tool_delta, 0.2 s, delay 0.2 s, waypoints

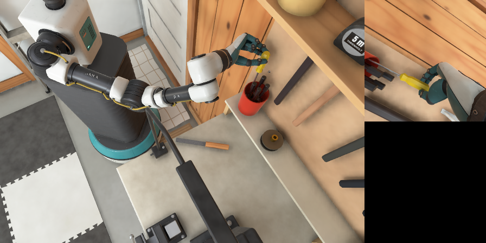R 256 612 481, 98 17 -10, 10 3 99, 17, tips 15 28 124, 24 60 126, 7 61 125, -10 43 56, -22 42 51. Camera 1000, 0 92 39, 100 0 0

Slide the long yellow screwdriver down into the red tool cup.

R544502508502502498486t504529489i497483494m498485493r500500500l501499501
